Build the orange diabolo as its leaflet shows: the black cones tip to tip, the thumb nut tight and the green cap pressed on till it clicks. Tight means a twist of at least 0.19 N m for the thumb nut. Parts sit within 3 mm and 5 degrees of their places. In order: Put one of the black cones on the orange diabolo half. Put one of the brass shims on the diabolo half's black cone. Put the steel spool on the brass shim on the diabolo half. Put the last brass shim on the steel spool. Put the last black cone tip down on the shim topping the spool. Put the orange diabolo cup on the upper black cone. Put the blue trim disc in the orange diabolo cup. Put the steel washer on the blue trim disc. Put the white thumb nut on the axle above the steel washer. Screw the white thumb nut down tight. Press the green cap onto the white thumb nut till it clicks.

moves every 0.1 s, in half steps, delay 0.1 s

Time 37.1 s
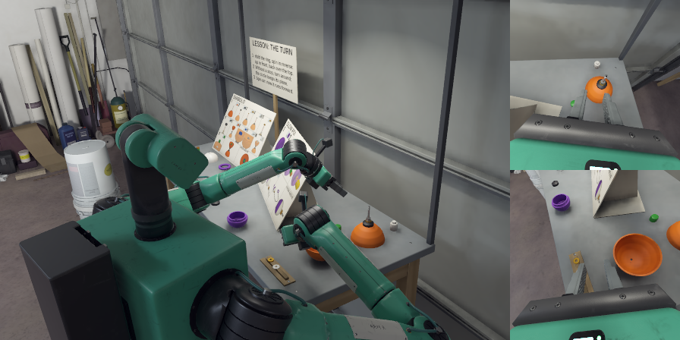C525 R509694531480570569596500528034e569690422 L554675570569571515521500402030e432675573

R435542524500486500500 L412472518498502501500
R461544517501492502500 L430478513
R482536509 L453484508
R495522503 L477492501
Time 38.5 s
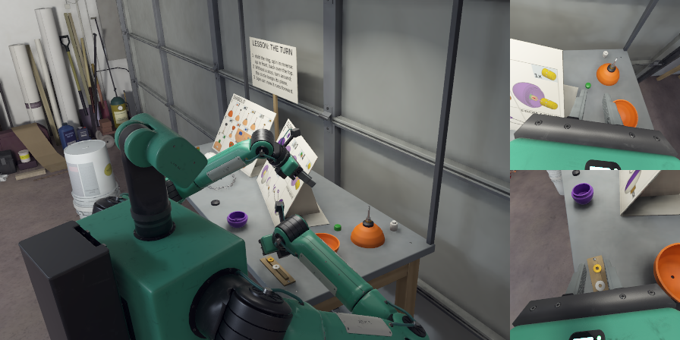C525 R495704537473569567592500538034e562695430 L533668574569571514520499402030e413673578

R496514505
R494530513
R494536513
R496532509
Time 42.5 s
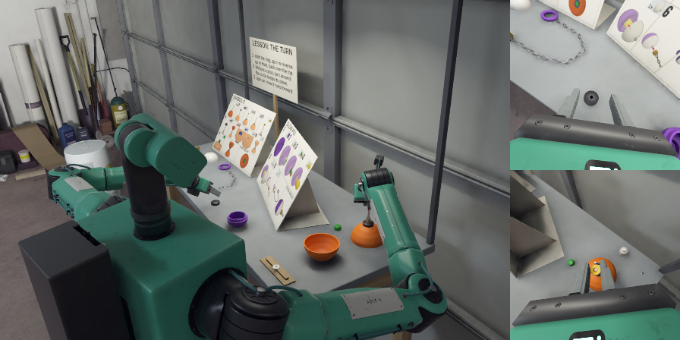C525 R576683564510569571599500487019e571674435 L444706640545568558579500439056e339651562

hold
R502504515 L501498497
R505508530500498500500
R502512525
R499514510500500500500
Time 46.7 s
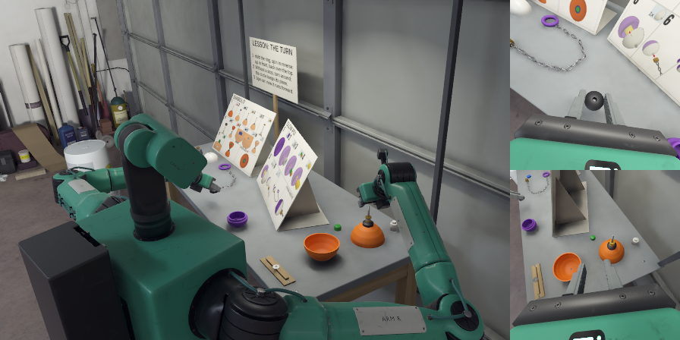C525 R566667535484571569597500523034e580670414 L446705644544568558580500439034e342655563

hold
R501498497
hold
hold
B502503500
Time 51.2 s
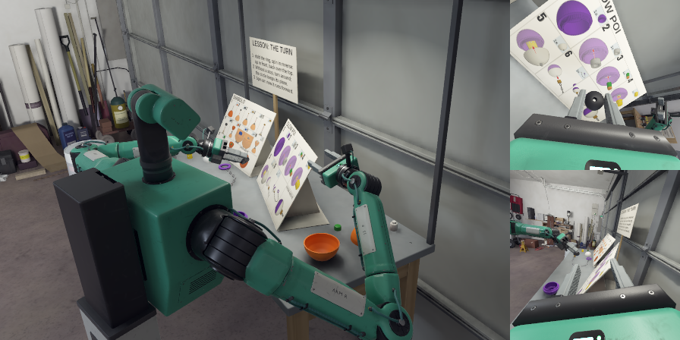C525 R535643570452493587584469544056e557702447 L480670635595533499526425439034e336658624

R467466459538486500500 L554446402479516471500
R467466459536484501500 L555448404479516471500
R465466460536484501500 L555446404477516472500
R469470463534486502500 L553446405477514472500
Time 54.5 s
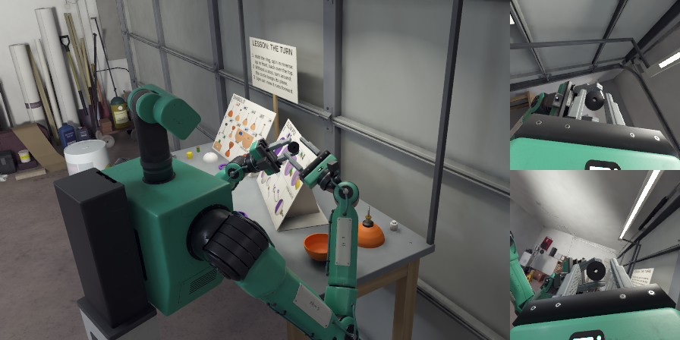C525 R516630563437451560577448538056e533724467 L519632566581454465449415494034e407717608

hold
R499498498501500497470
R499498498
R499498498500500500500
hold
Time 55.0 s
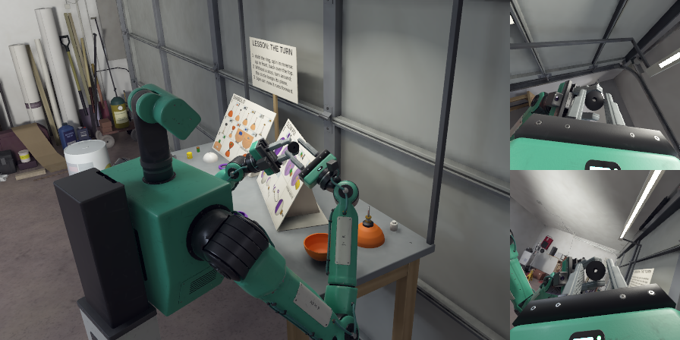C525 R516630563436451560576447538035e534724468 L519632566581454465449415494034e407717608

hold
hold
L499496498501500497500
hold
hold
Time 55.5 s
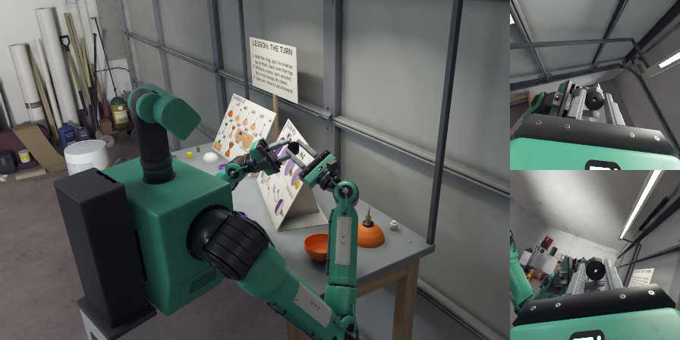C525 R516630563436451560576447538034e534724468 L519632566581454465449414494034e407717608

L499498498500500500520
hold
hold
hold
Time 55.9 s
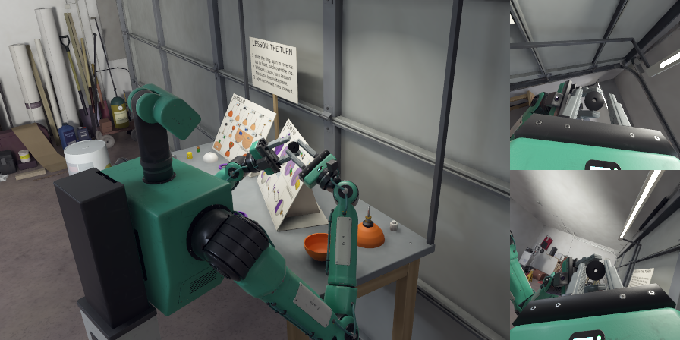C525 R516630563437451560576448538034e533724467 L519632566581454465449414494054e407717608

hold
L496498498
hold
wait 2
R509500477 L479510508
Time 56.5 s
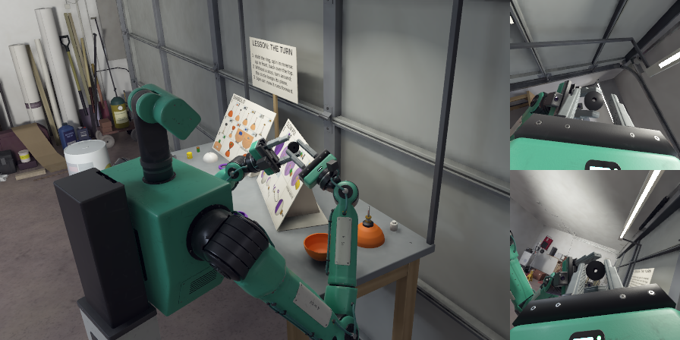C525 R516630563437451560576448538034e533724467 L519632566581453465448415494054e407717608

R523504457 L458522519
R534510453494502499500 L438534530502500499500
R541518460487506499500 L433540528506500501500
R543524478478508499500 L455540512515500502500
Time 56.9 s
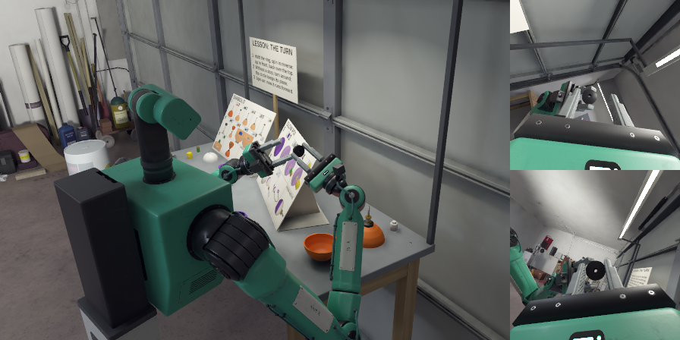C525 R520631557437452561576448538034e534724461 L512636570581453465448415493054e393712615

R543528494474512500500 L483538487527502505500e449386577
R545532504468514499500 L505534473535504506500e490398563
R546536506464514499500 L515534467538504507472
R548536505464514499500 L515534464539504509500
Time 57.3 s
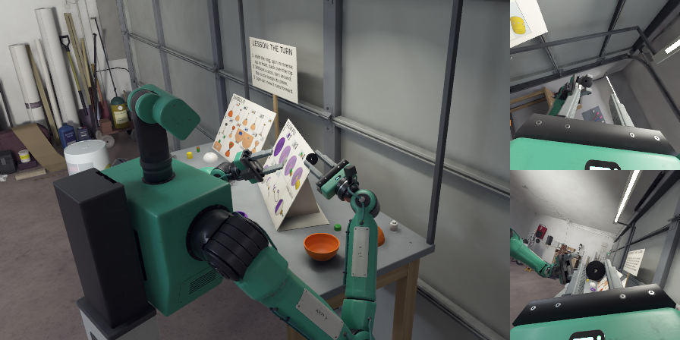C525 R530637555442465574579455541034e542719448 L506645570582462457451415479054e379691630

R548536505464514499500 L514534463539506509500
R547536503464516499500 L515532464539506509500
R547538503464516499500 L515532464540504508500
R547540503464516499500 L515534464540504508500
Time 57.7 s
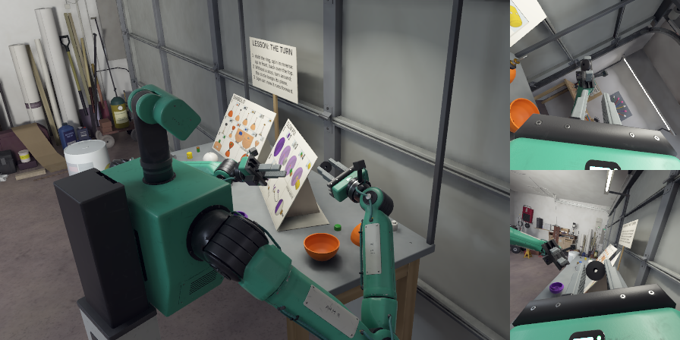C525 R540645557450487586583466543034e552708436 L510652563582481446454421458026e384676637

R547538503465514501500 L515534464539504509500
R547538503464514499500 L515536464539504509500
R546538502464516499500 L514536465539504509500e548438512
R548536501464516499500 L515534467540506508500e553436509
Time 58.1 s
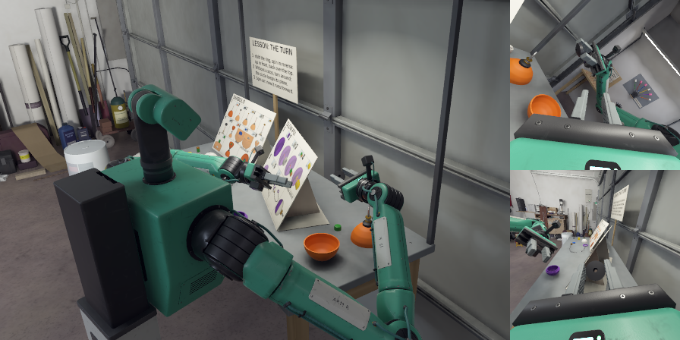C525 R550654558459510591588477542034e559696428 L514660556581501442457434439026e392666640

R547536499464514499500 L513532468539506506500e552440507
R545538500464514499500 L513534468538504507500e554448504
R545538500462516500500 L513534468539504509500e562454497
R547536499464516499500 L513534468539504509500e566456492
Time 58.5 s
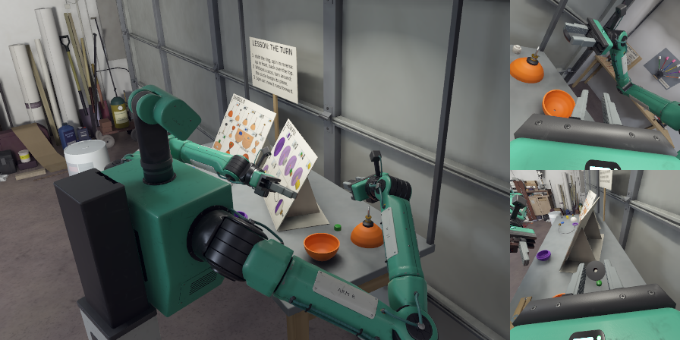C525 R561663558469534589592487537034e564685427 L517668549579522442458451424026e403654642

R546536497464514499500 L512534471539504509500
R544536498464514499500 L512532471539504509500
R542534499466514498500 L513532473538504507500
R535532499471512499500 L513534473538504507500e570454480
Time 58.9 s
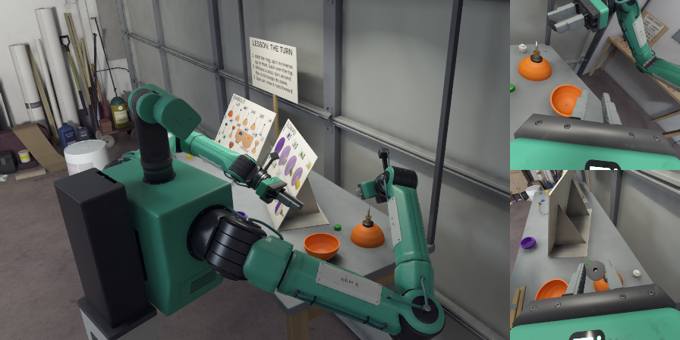C525 R571671558479557579596496529034e568678431 L521675543575543449458472414026e417646640

R525528503478510499500 L512532474538504507500
R514530508486506500500 L512532471540504508500
R503532512492502498500 L513534473539504509500
R498520511 L516544476535504506500
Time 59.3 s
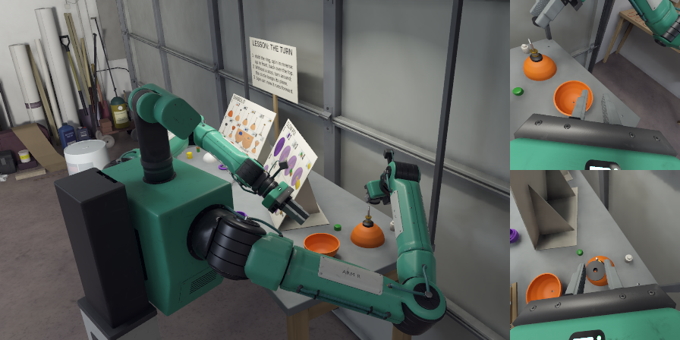C525 R577678559484570570598500522034e570676436 L524683537571559461456494410026e432637634

L518554479529502505500e566492463
R496498500 L514554484517502504500e547510473
L511542491e523520488
L503524498e508522495
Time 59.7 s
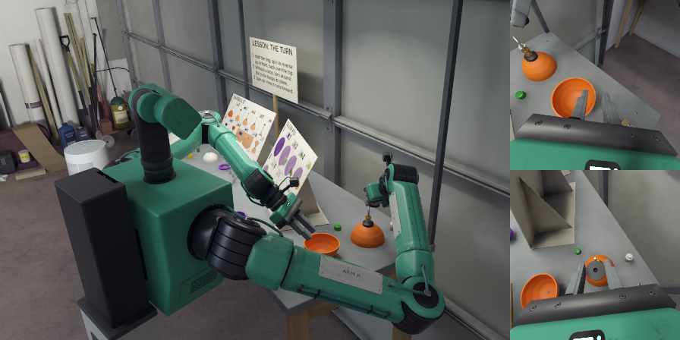C525 R577681561485571569598499522034e570676437 L528693533567569473454511412026e446635627

hold
L497498499502500499500
hold
hold
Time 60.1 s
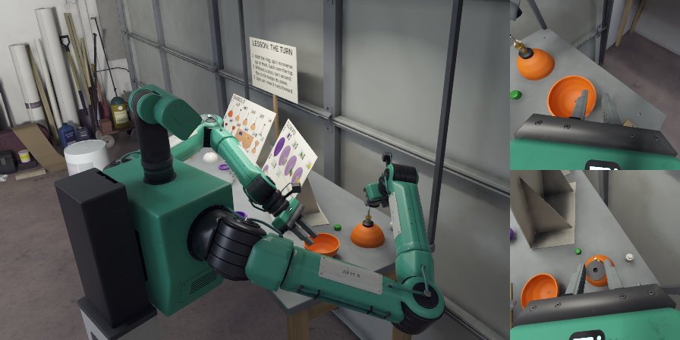C525 R577681561485571569598499522034e570677437 L529697533567569473454511412026e447637626

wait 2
L496498500
L497498502
R497496502 L497498502
hold
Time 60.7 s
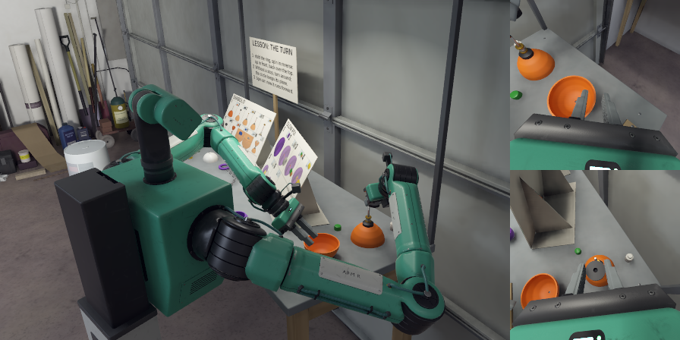C525 R577681561485571569598499522034e570677437 L529697533567569473454512412026e447637626

hold
R497498499
R495500508
R491506527500502500500
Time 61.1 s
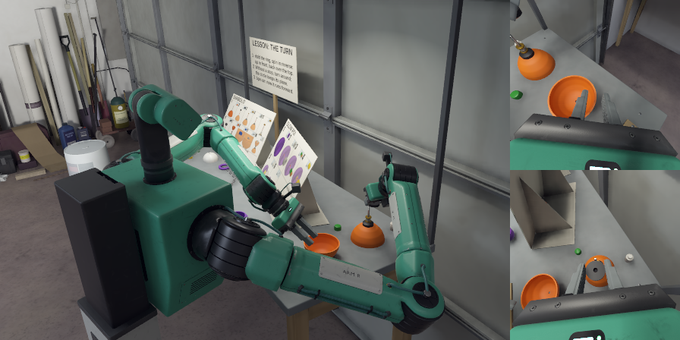C525 R577681561485571569598499522034e570677438 L529697533567569473454512412026e447637626

R489510538
R490512537
R493510526
R495510510500500500500
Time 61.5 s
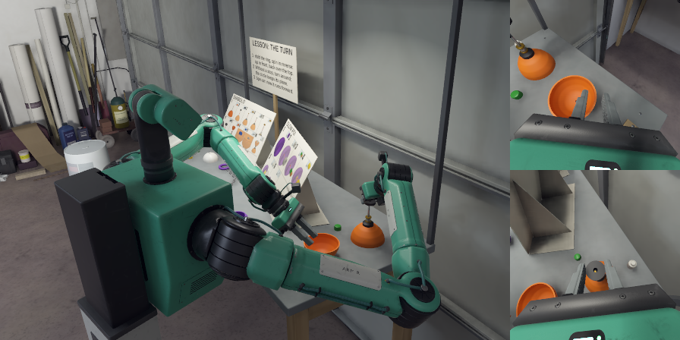C525 R576683568485571569598500521034e570678443 L529697533567569473454512412026e447637626

R497508502
R497510499
R496508500
hold
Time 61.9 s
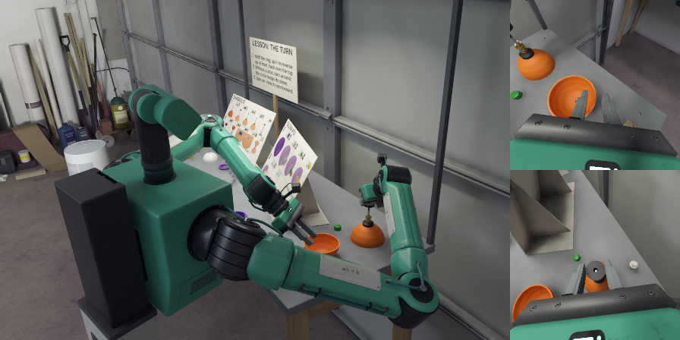C525 R576686569485571569598500521034e570679444 L529697533567569473454512412026e447637626

R497498499
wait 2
R497508499 L504516495
R497520499 L510536494
R497528499 L510542494498498501500e515538493
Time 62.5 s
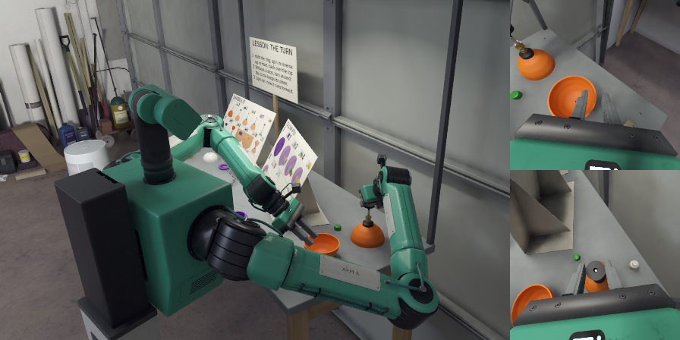C525 R576687569485571569598500521034e570680444 L529698533568569474454512412026e448638626

R497528499e497506502 L507536496e510530494
R497524499e494514502 L502532496e507526496
R497520499 L498528497
L497516499
